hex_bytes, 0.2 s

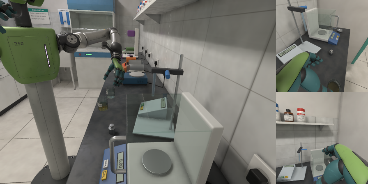R -380 -5 461, 63 68 39, 76 -42 -49, 96, tips 15 -12 123, 21 106 124, 4 106 125, -13 107 122, -28 104 102. L -151 283 792, -43 83 -35, -70 -7 71, 86, tips 15 4 125, 21 -97 125, 4 -97 125, -12 -98 122, -27 -94 107. Camera 469, 1 40 91, 100 -4 0

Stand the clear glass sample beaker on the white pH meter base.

8008008008008008000008008008008008008008008008008008008008008008006A185093280786C8E51A4800800800800800800800800800800800800800800800
